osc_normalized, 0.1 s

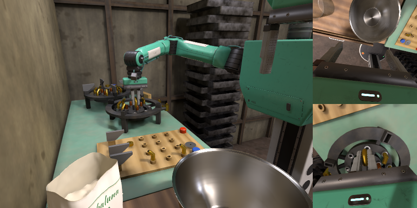R 587 -367 145, 0 0 -100, 99 -14 0, 14. L 507 277 377, 0 0 -100, 0 -100 0, 110. Base. Camera 828 445 420, -38 -87 -32, -92 40 0

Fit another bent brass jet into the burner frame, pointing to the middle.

[0.001, -0.019, -0.048, 0.001, 0.001, -0.027, 1.00, 0.000, 0.000, 0.000, 0.000, 0.000, 0.000, -1.00, 0.000, 0.000, 0.000]
